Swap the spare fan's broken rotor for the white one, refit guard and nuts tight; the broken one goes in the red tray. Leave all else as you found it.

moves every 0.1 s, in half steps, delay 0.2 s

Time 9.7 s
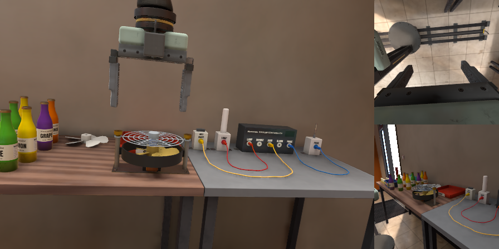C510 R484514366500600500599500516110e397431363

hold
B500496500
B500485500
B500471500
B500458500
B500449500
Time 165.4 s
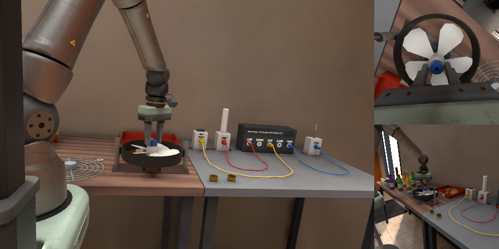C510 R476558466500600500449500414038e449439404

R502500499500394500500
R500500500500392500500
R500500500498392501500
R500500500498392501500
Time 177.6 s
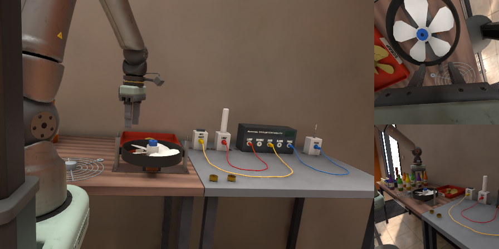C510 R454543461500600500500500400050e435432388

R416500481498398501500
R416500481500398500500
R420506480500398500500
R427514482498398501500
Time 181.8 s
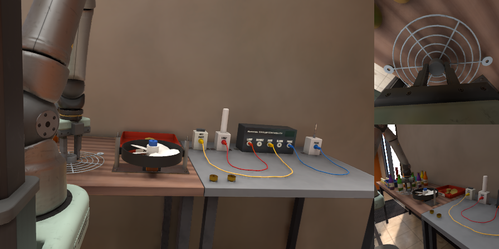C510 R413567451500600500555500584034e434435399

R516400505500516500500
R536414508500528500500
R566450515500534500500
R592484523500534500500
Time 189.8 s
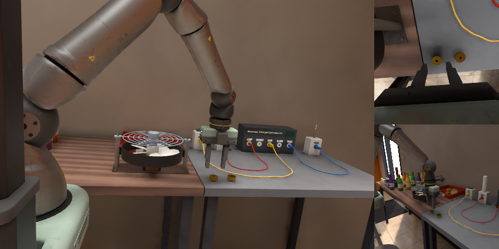C510 R530569451500600500599500515041e481453401

R500532500
R501538502
R500534500
R500524500
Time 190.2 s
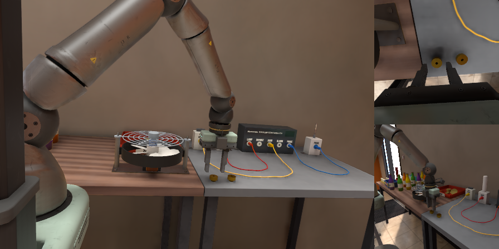C510 R530575451500600500599500515041e483456403

R500516500
R500510500
R500508500
hold
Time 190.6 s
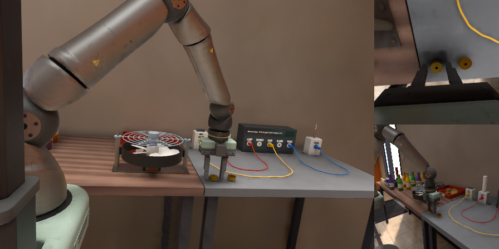C510 R530579451500600500599500515041e485458404

hold
R500500500500500500460
R500500500500500500460
R500500500500500500461
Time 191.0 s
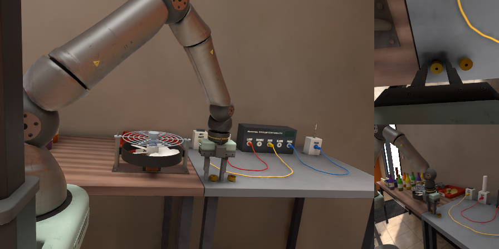C510 R530580451500600500599500515039e485458404

hold
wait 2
R498482501
R498460501500498500500
R500432500500496500500
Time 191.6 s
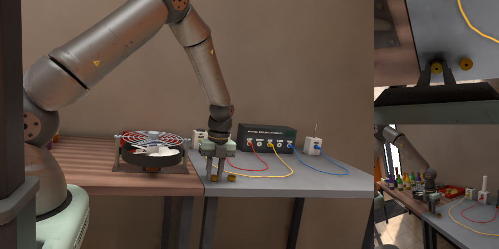C510 R530578451500600500599500515025e484457404

R500412500500488500500
R493402500500454500500
R481402502500420500500
R465414504498406501500
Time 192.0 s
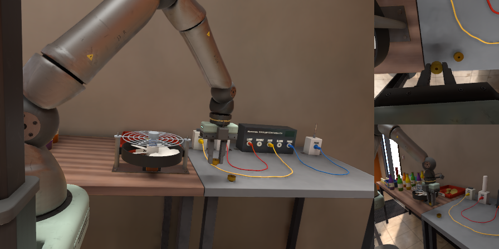C510 R529560452501600500595499532025e478449397

R446432508498402501500
R426458511500402500500
R408476511501406502500
R397490512498410501500e466478478
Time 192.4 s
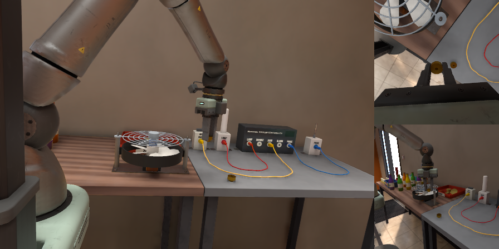C510 R517545453501600500548500588025e470442389

R394498515500412500500
R394500515501414502500
R392500513498414501500
R394500515500414500500
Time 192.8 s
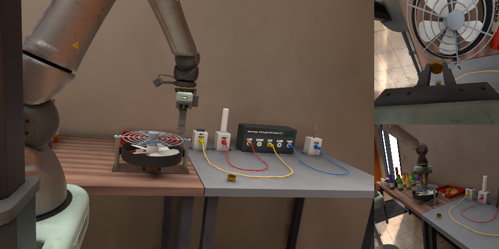C510 R494543456500600500481500598025e462437385

R394500515501414502500
R392500513500414503500
R395500513498414501500
R400502513500416500500
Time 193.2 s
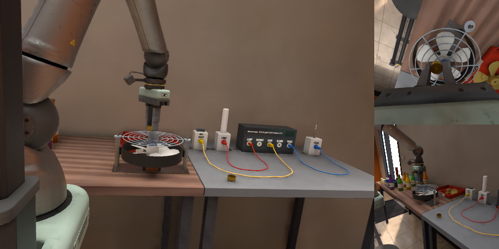C510 R469544459500600500423500564025e455435385

R408504511501422502500e500502507
R432508509501440502500e519508508
R459510506500460500500e530512510
R482508503500480500500
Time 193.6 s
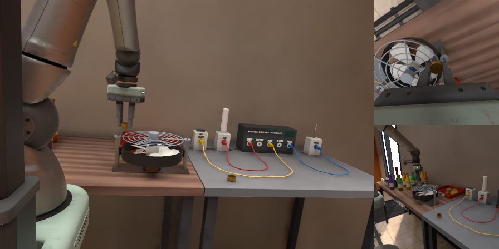C510 R450545461500600500401500512025e454435386

hold
hold
R500498500500500500500
hold
R500500500
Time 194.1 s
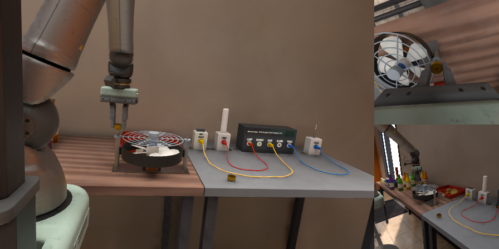C510 R447545462500600500400500503025e457436387

R500506500
R500512500e519508506
R500514500e526512505
R502512499e522510506
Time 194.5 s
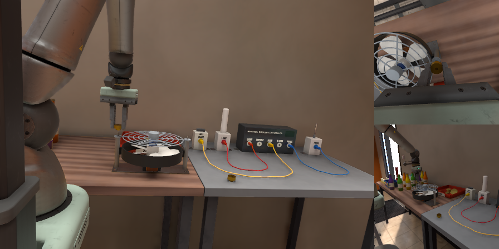C510 R447546462500600500400500503025e457436387

R500512500e518508507
R500512500e519510508
R500510500e519510506
R500506500e515508504
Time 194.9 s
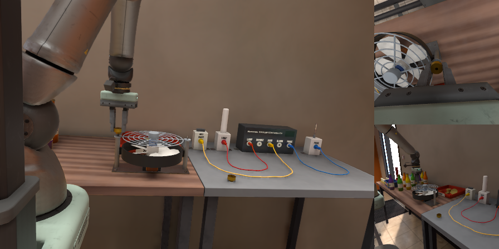C510 R447550462500600500400500503025e464439389

Re507504502
hold
hold
R500504500498546501500
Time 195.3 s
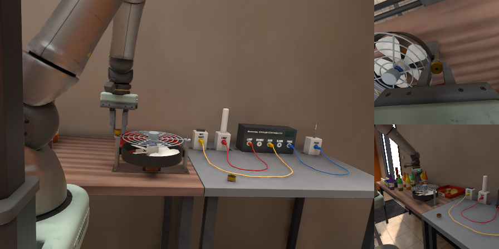C510 R447550462500600500400500503025e466440389

R500504500498592501500
R500504500500606500500
R500504500500608500500
R500504500500610500500
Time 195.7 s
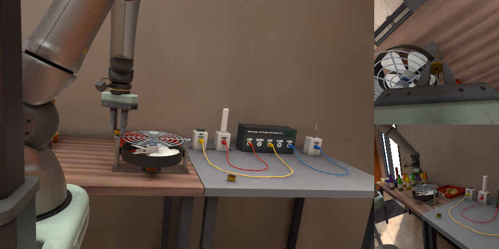C510 R448550462500600500411500545025e461438390

R500504500500610500500
R500504500500610500500
R500504500500610500500
R500504500500610500500
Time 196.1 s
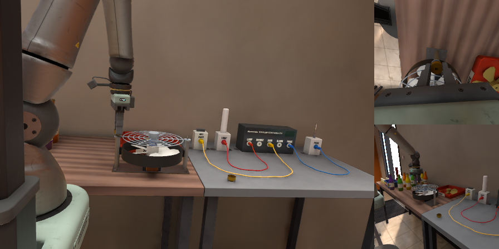C510 R448550462500600500484500599025e451435391

R498504501500608500500
R498504501500608500500
R498504501500610500500
R498504501500610500500
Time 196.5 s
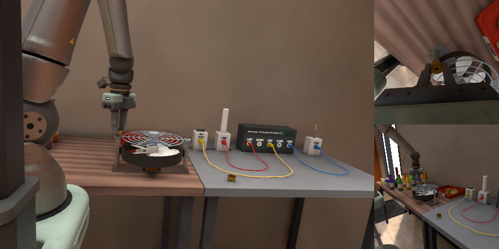C510 R448550462500600500562500578025e446434392

R498504501500608500500e492500503
R498504501500608500500
R498504501500610500500
R498504501500610500500
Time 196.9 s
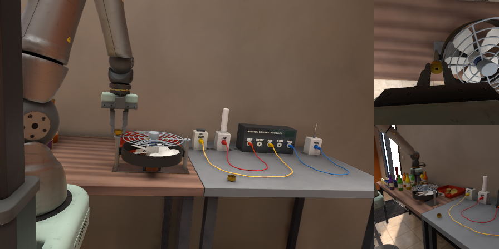C510 R448550462500600500600500507025e443434392

R498504501500610500500
R500504500500608500500
R500504500500608500500
R500504500500610500500
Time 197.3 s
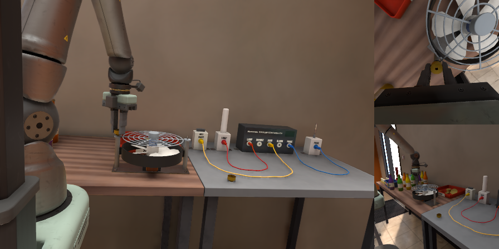C510 R447550462500600500572500431025e440434392

R500504500500610500500
R500504500500608500500
R500504500500608500500
R500504500500610500500e498502504
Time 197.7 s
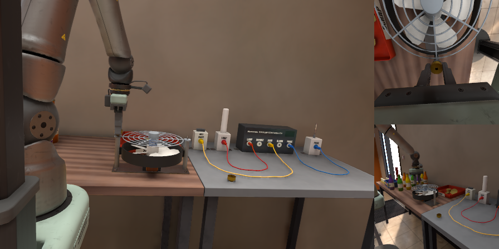C510 R447550462500600500497500400025e437433393

R500504500500610500500
R500504500500610500500
R500504500500606500500
R500504500500592500500
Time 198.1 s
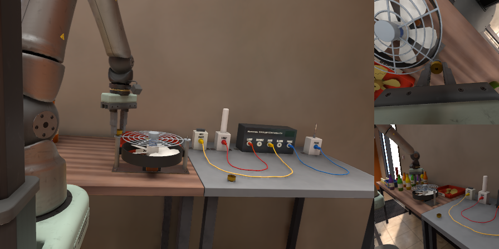C510 R447550462500600500424500435025e436433393

R500504500500572500510
R500504500500528500500
R500502500500480500500
R500500500500436500500
